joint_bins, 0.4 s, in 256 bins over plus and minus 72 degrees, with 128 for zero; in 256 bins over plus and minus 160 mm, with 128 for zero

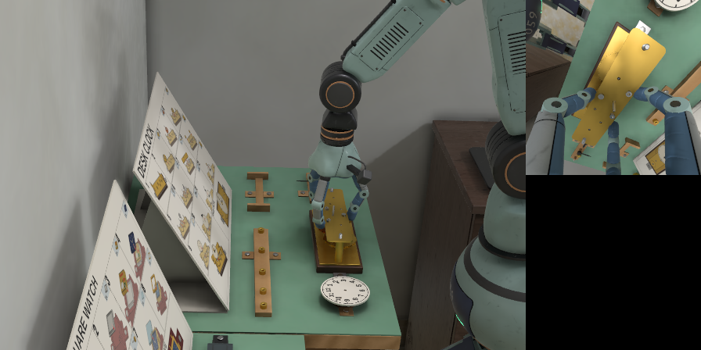R joints 6 -2 135 2 37 -8, 291 -31 870, 0 0 -100, 100 1 0, 63, tips 0 -37 149, 35 21 147, -35 21 147. Torso joints 166. Base. Camera 469 1387 1687, -3 -89 -46, -100 1 4

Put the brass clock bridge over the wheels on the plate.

128 129 128 128 127 128 85 128 126 128 127 131 128 129 131 128 128 128 128 128
